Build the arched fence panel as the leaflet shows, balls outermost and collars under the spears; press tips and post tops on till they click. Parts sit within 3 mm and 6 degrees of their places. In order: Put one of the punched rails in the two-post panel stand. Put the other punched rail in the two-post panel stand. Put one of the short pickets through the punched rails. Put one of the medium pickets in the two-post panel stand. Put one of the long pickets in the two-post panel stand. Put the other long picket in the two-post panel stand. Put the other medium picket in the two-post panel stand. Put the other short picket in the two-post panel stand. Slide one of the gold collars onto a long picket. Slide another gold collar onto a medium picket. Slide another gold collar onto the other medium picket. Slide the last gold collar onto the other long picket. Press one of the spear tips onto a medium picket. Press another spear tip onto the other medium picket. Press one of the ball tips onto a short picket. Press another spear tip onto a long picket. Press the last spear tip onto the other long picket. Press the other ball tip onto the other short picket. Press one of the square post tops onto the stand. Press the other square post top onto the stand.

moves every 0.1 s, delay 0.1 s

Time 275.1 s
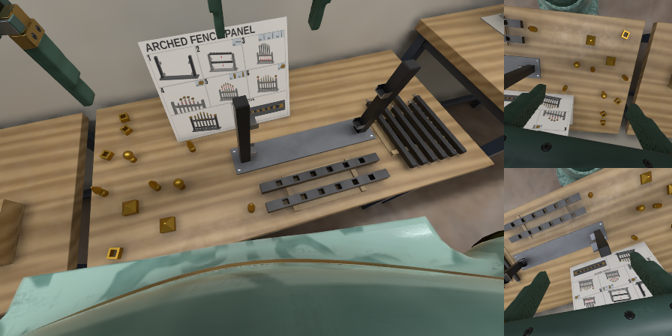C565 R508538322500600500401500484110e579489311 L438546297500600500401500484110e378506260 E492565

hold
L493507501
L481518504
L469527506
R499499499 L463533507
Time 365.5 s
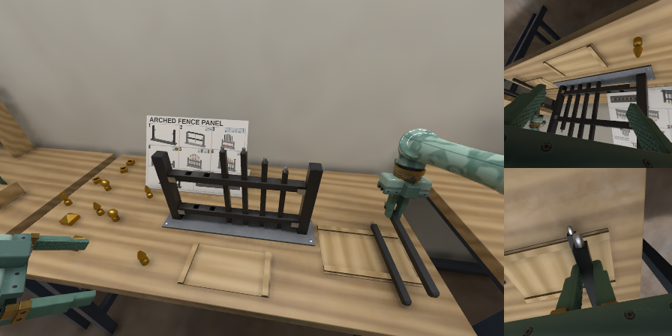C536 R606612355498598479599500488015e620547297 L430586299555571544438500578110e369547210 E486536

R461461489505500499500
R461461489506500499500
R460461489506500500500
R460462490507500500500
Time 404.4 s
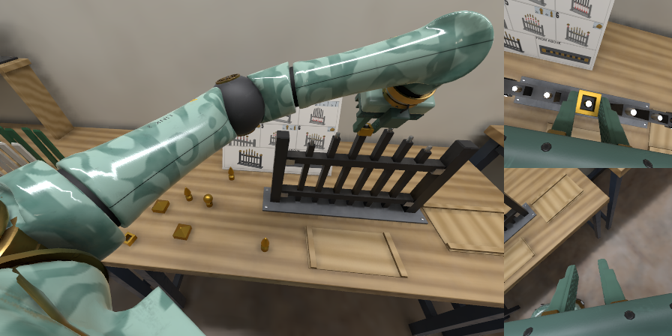C544 R641539230529586542583500444028e615536151 L568563356504586550600501492028e496535330 E535544

L499530500e498523501
L499539500
L500538499
L499529499
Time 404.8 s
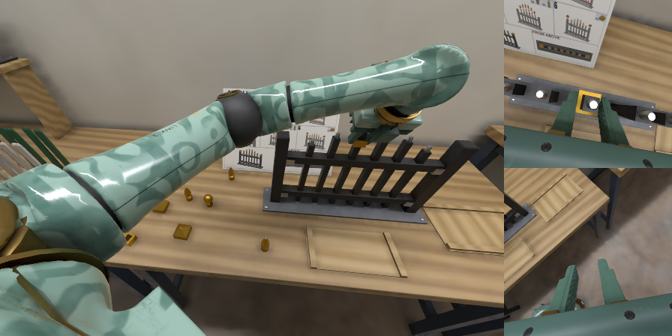C544 R641539231529586542583500444028e615536151 L568573356504587550600501492028e496543330 E535544

L499518500
L499508500
hold
hold
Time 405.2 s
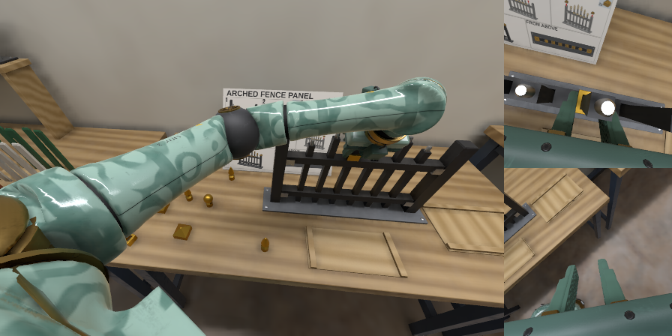C544 R641539231529586542583500444028e615536151 L568582356504586550600501491028e495548330 E535544

L500500500500500501516
hold
hold
hold
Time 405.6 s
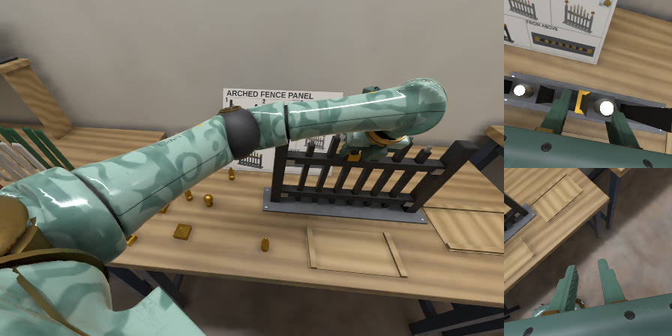C544 R642539231529586542583500444028e615536151 L568583357503586550600502491044e495548330 E535544

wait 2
L498493484
L494487469500500500503
L484486464500498500500
L472491469500496500500
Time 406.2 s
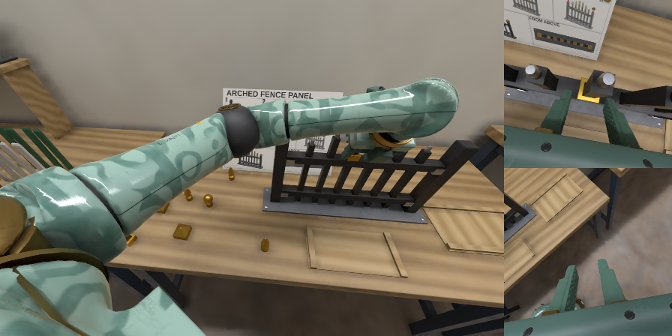C544 R642539231529586542583500444028e615536151 L567580350503586550600501491047e495547330 E535544

L458499482500493500500
L448507495499491501500
L444510501499491501500
L444511502499491501500
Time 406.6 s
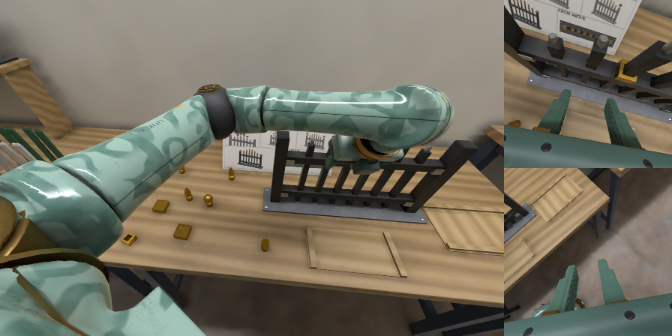C544 R642539231528586542583500444028e615536151 L551579342500586551600500500047e484541337 E535544

L444511502499491501500
L444511502499491501500
L443511503499490501500e455498508
L444511504499490501500e455501505
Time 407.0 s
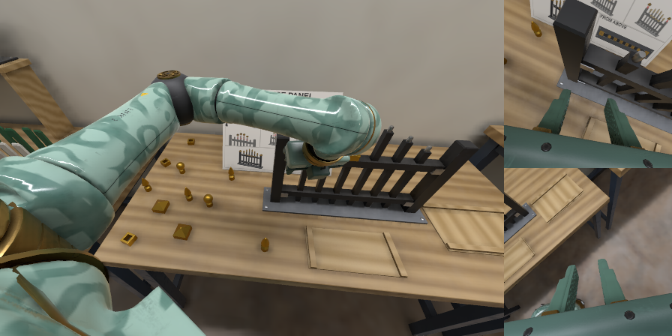C544 R642539231528586542583500444028e615536151 L528584342494586550599500512047e465538343 E535544

L445512506500490501500e453503502
L445512508500491501500
L445513511500491501500
L446514514499490501500
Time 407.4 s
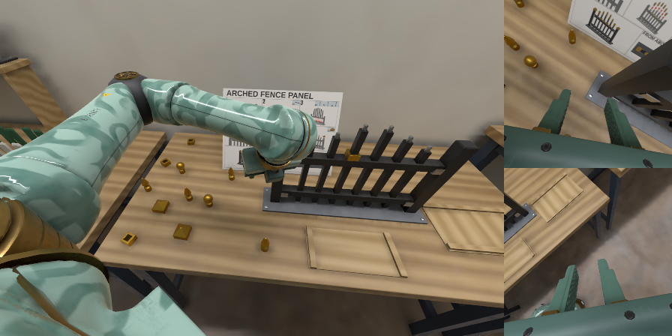C544 R642539231529586542583500444028e615536151 L505589344487586549597500525047e445539343 E535544

L448515517500490500500
L450515520500490500500
L451515522500491501500
L453515525500491501500
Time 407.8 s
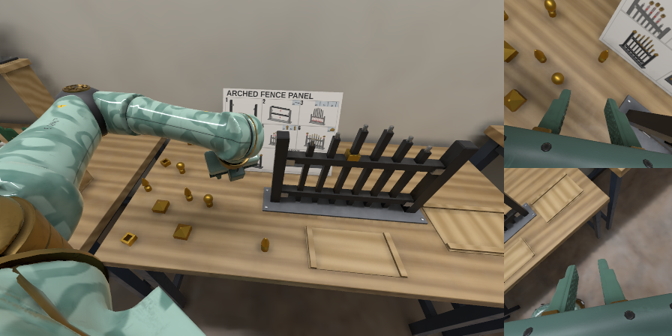C544 R642539231528586542583500444028e615536151 L483595351481587546592500538047e423543338 E535544

L455516528500491500500
L457515531500491500500
L458516532501491500500
L460516532501491500500
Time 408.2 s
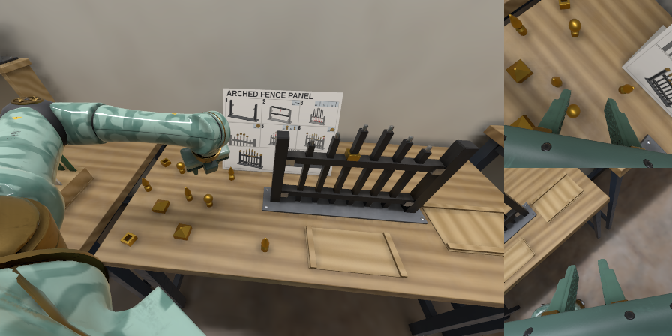C544 R642539231529586542583500444028e615536151 L464602362474587542587501550047e407545329 E535544

L460516533500492500500
L460516533500492500500
L460516533501491500500
L461516533501491500500
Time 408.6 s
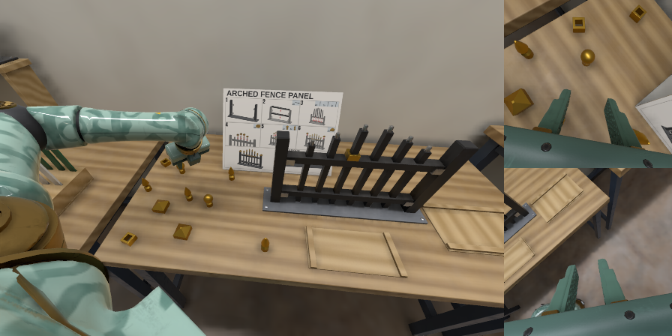C544 R642539231529586542583500444028e615536151 L447609376469587539580502561047e401544324 E535544

L461516533500491500500
L461516533500492499500
L461516533501492499500
L462516533501492500500
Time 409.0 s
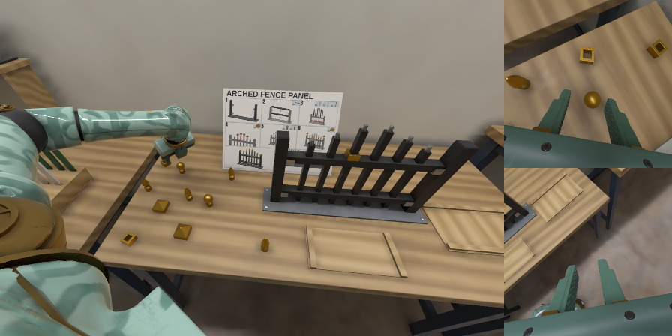C544 R642539231529586542583500444028e615536151 L429616390464587534571502570047e400545323 E535544

L465514529501492500500
L472512525501493500500
L484507515
L496502505
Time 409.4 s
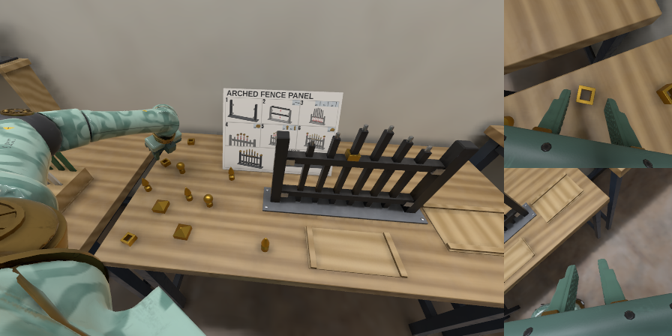C544 R642539231529586542583500444028e615536151 L414622402460586530562501578047e404548326 E535544

hold
hold
hold
hold
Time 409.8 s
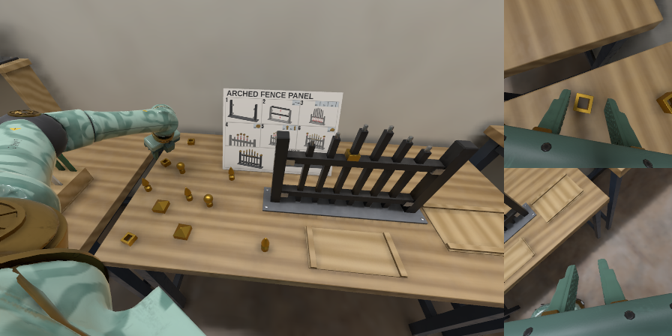C544 R642539231529586542583500444028e615536151 L413623403460586531562501579047e405549326 E535544

L501500500
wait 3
L500512498
L499523497500501500500
L499527498e506506503
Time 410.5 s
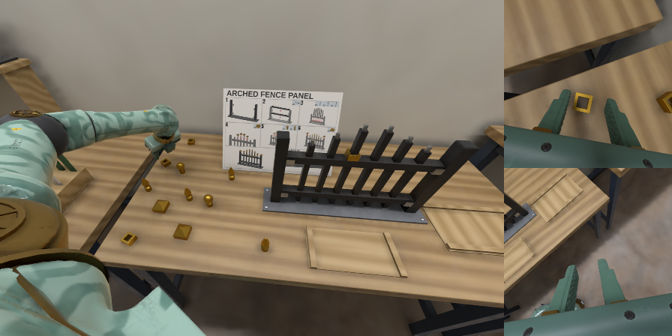C544 R642539231529586542583500444028e615536151 L413624403460586531562501579047e405550327 E535544

L498523499
L500513500
L500505499
L500500499
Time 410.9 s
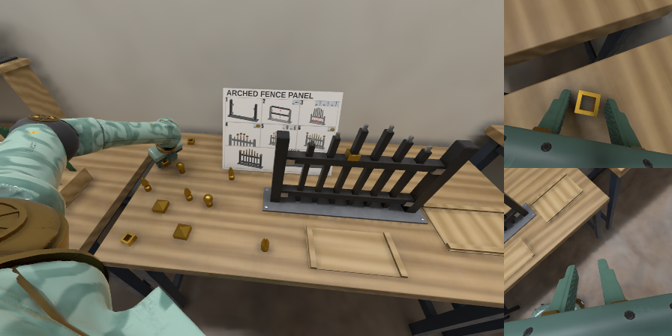C544 R641539230529586542583500444028e615536151 L412634403460586531563501578047e408552328 E535544

hold
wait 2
L499499500
hold
hold
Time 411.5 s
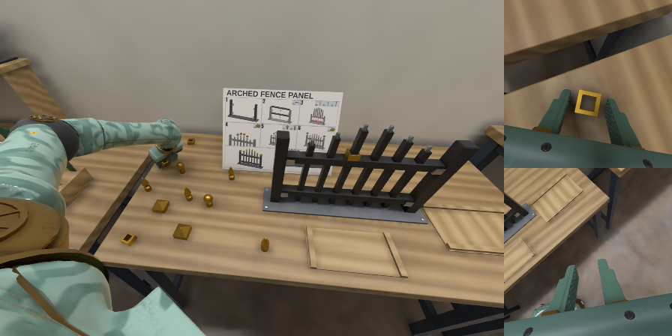C544 R641539230529586542583500444028e615536151 L412634403460586531563501578047e408552328 E535544

hold
L500499499500500500460
L500499499500500500460
L500499500500500500460
L499500500500500500490
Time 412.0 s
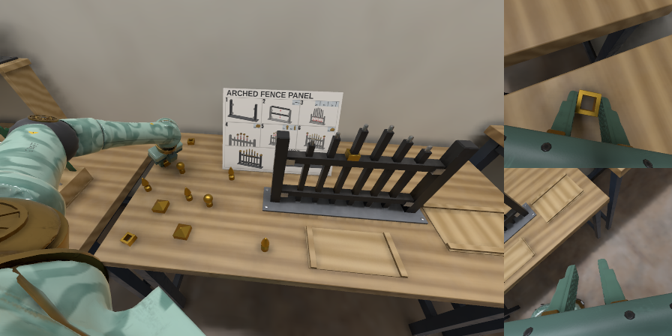C544 R641539230529586542583500444028e615536151 L412634402460586531563501578028e407552328 E535544

L500492500500500500490
L500478500500500500490
L500467500
L499464499
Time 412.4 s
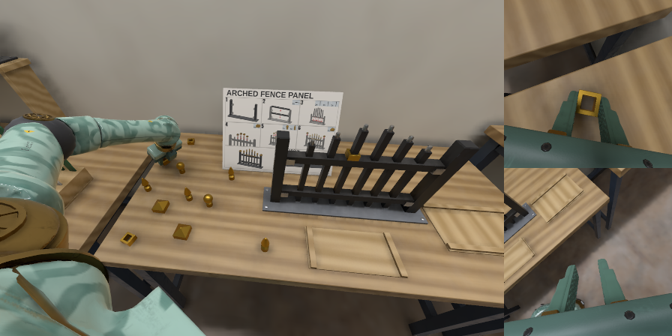C544 R641539230529586542583500444028e615536151 L412630402460586531563501578028e406550327 E535544

L499472500
L500486500
hold
hold
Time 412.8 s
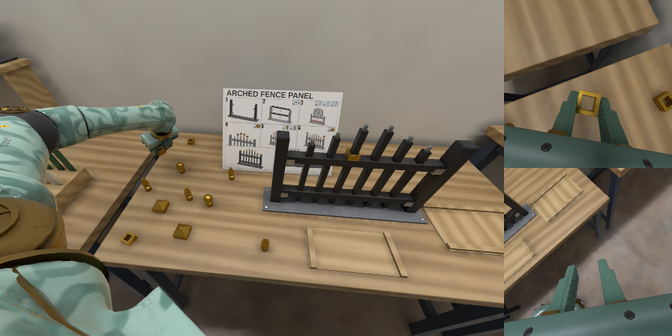C544 R641539230529586542583500444028e615536151 L412619403460586531563501578028e403547325 E535544

hold
L514492497500503500500
L529483494500505500500
L540477492500507500500
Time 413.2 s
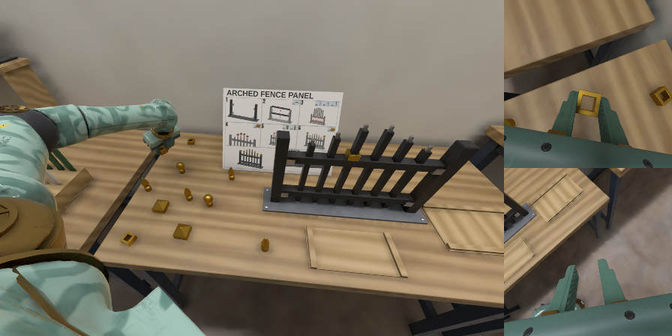C544 R641539230529586542583500444028e616536151 L416617402461586532565501576028e403546325 E535544

L544475490500508500500
L547474490499509500500
L548474490499509500500
L547475490500509500500
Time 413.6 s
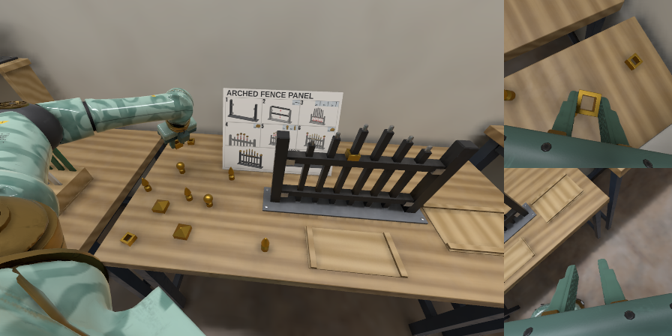C544 R641539230529586542583500444028e615536151 L435606398465586536573501568028e405545327 E535544

L547474490500509500500
L547474490500509500500e518494512
L548474490500509500500
L548474490500509500500
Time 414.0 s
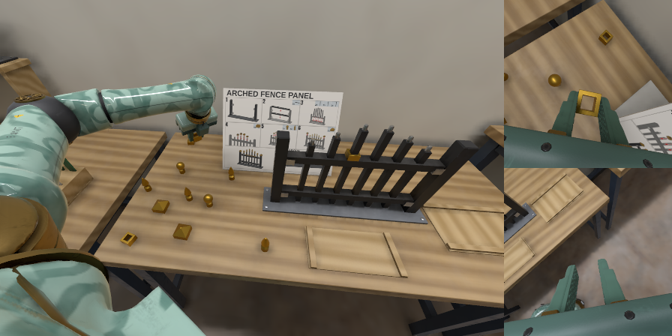C544 R641539231529586542583500444028e615536151 L455596395470586541582501558028e411544331 E535544

L547475490499509500500
L547474490499509499500
L547474490500509500500
L547474490500509500500
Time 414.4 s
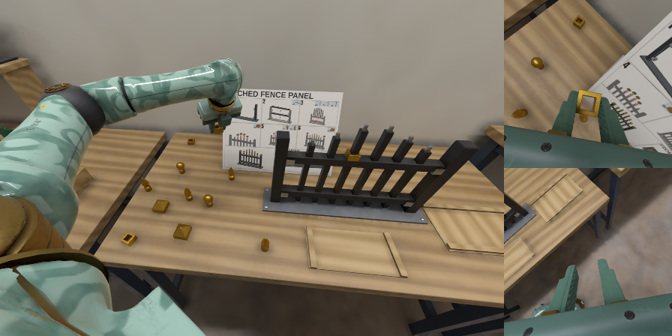C544 R641539231529586542583500444028e615536151 L475585391476587544589501546028e421542337 E535544

L547474490500509500500
L547474489500509499500
L547475488500509500500
L547476487500509500500
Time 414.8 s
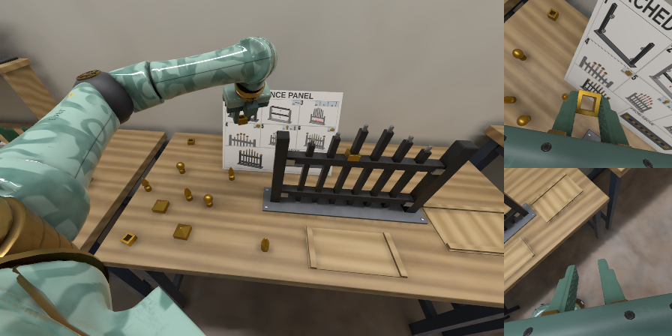C544 R641539231529586542583500444028e615536151 L496574387482587547594501534028e435538342 E535544

L548477485500509500500
L547479481500509499500
L547482478501510499500
L546485474501510499500
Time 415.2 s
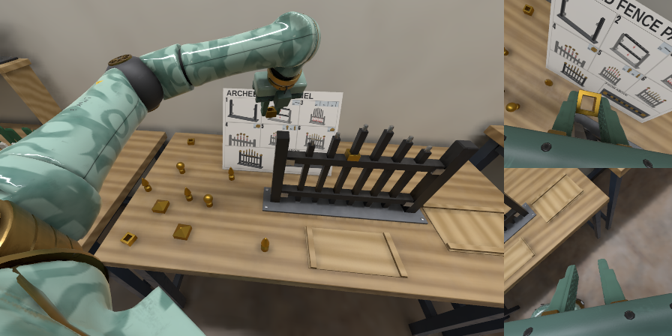C544 R641539231529586542583500444028e615536151 L516565380488587548598501522028e451532343 E535544

L545488472500510500500
L543491468500510500500
L542494465500510500500
L540496463500510499500
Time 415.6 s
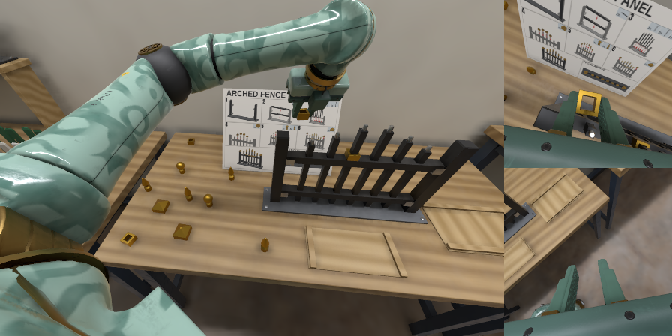C544 R641539231529586542583500444028e615536151 L535561368495586550600501507028e465528342 E535544

L537499462500509499500
L532502464500508500500
L526503469500507500500
L515501482
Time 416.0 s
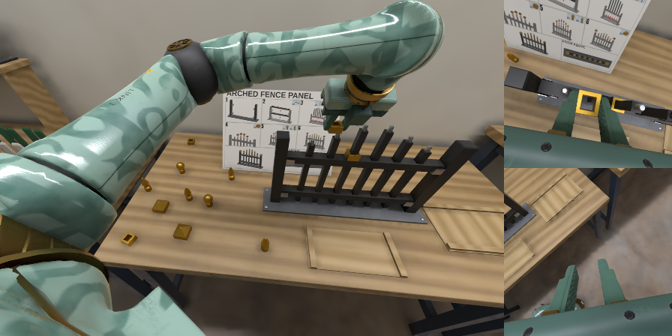C544 R641539231529586542583500444028e615536151 L551561353502586550600501495028e478525338 E535544

L504500493
hold
hold
hold
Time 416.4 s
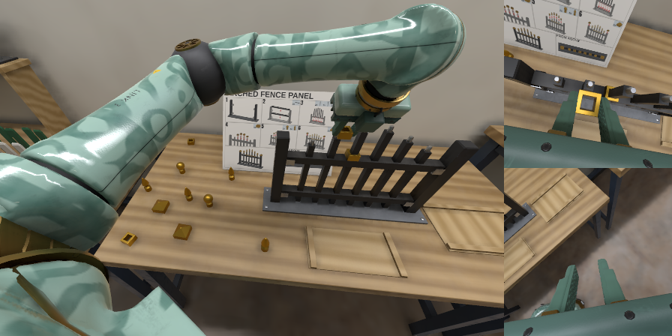C544 R641539231529586542583500444028e615536151 L553561350503586550600501492028e482525337 E535544

hold
L501501510500501500500
L502502519
L502505519
L501506512500501500500
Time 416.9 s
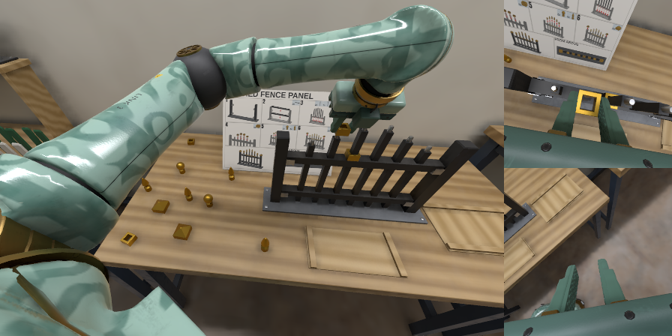C544 R641539230529586542583500444028e615536151 L554562355503587550600501492028e482527337 E535544

L500509505
L500512501
L500509500
hold
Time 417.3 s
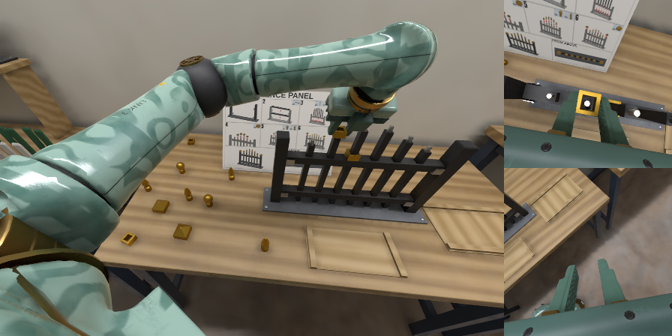C544 R641539231529586542583500444028e615536151 L554566358504587550600501491028e481531338 E535544

hold
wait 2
L499500499
L499502499
L499506499
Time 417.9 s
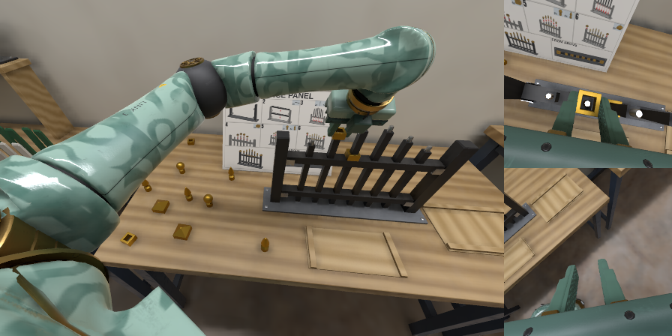C544 R641539231529586542583500444028e615536151 L554567357504587550600501491028e481532338 E535544

L500509500
L500506500
hold
hold
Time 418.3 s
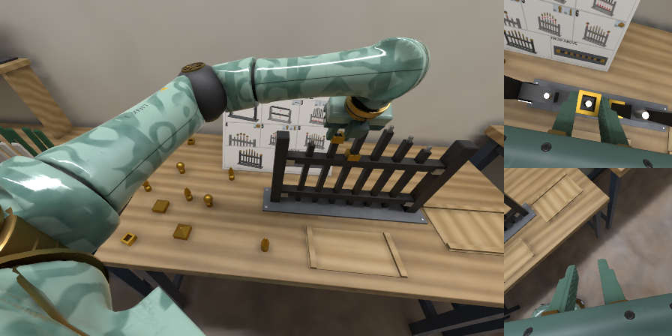C544 R641539231529586542583500444028e615536151 L554569357504587550600501491028e481533338 E535544

hold
L499511500
L499522500
L499526500
L500524499
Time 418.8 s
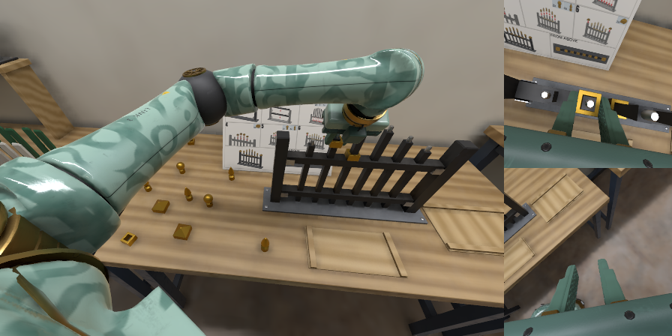C544 R641539231529586542583500444028e615536151 L554574358504587550600501491028e481536338 E535544

L500518499
L500512499
L499506500
L499502500
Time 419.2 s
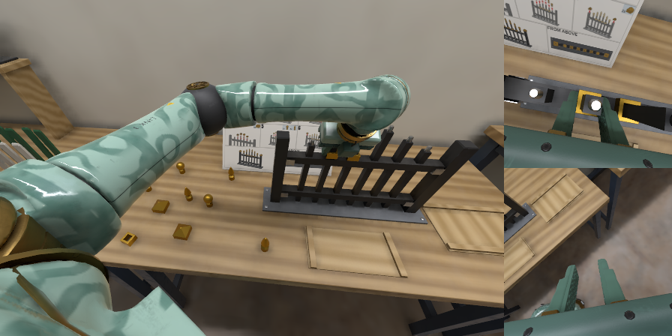C544 R641539231529586542583500444028e615536151 L554582357504587550600501491028e480541338 E535544

hold
hold
L499501500499499500516
hold
L500500500500500500500
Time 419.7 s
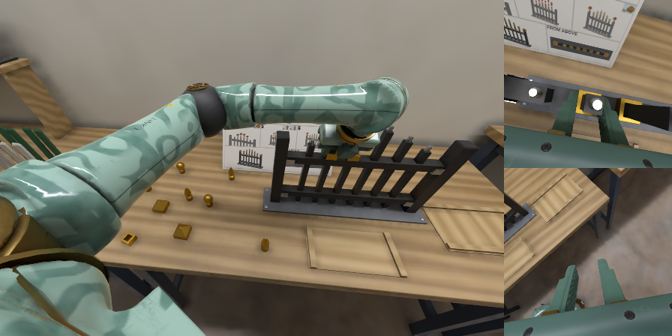C544 R641539231529586542583500444028e615536151 L554583357504587550600501491039e480542338 E535544

hold
hold
hold
L498493485
L494487469500500500503
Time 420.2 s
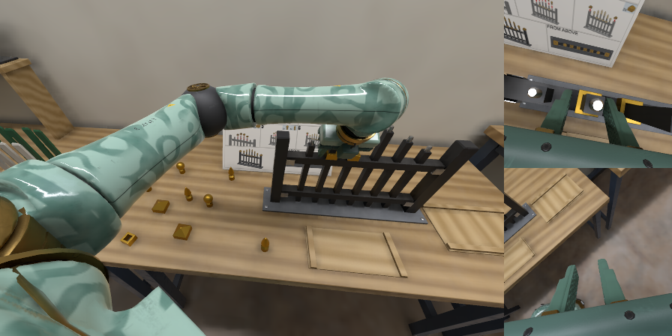C544 R641539230529586542583500444028e615536151 L554583357504587550600501491044e480542338 E535544

L484486463
L472492468501499500500e485485506
L458501481502498500500e472492509
L450509493
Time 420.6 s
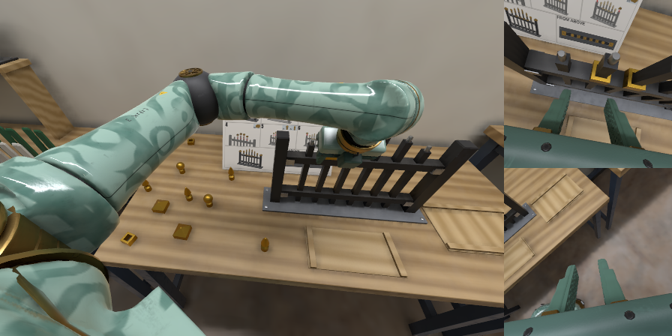C544 R641539230529586542583500444028e615536151 L548578344504586551600500491047e477535340 E535544

L446512499501498501500
L445514500502498501500
L445513501502498501500
L445513503502498501500
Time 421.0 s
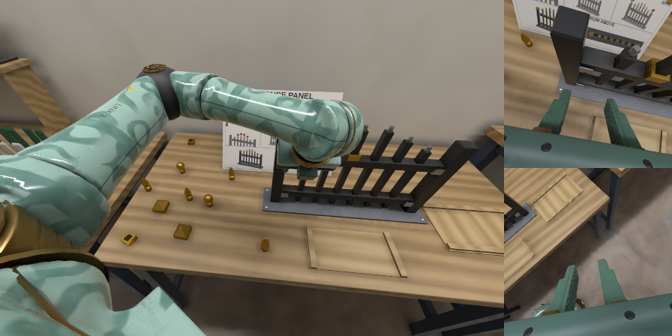C544 R642539231528586542583500444028e615536151 L527583342504584554600500493047e459536343 E535544

L445514506502498501500
L447515510502498501500
L449515516502498501500
L451516521502498501500
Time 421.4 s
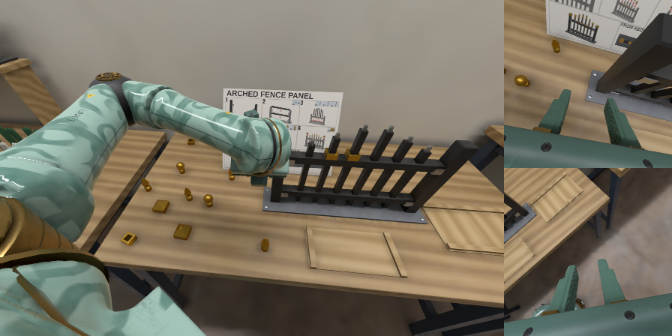C544 R642539231528586542583500444028e615536151 L504589344502583556600500495047e437540342 E535544

L453516527503498501500
L457515532503498500500
L461515536503498500500
L465514539503499500500
